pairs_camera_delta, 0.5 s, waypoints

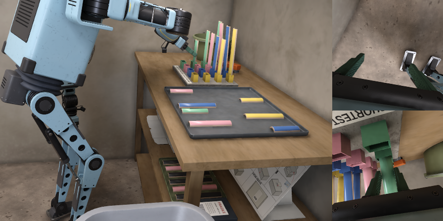R 145 -302 1665, 76 51 39, -19 -40 90, 31. L -565 135 1898, -7 92 39, 61 35 -71, 110. Base. Camera 1287, 7 -92 -39

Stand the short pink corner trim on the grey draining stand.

R: position x=-8 y=+1 z=-2 rotation rx=+0.0 ry=-0.2 rz=+0.4 grip=+15 | L: position x=+0 y=+0 z=+0 | base forward=+0 left=+0 turn_left=+0.0
